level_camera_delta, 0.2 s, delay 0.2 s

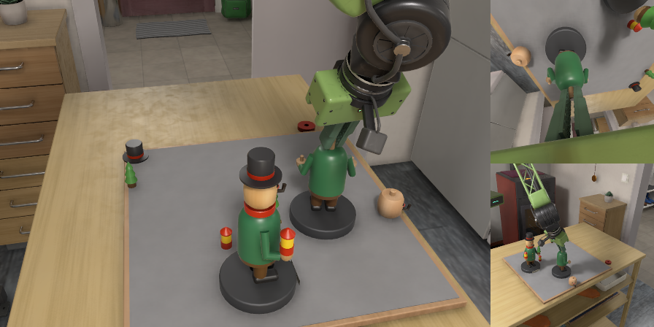R 123 353 567, -14 90 42, -95 -1 -31, 8. Camera 1319, 0 56 83, 100 0 0

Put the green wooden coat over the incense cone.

R500500500500500500510
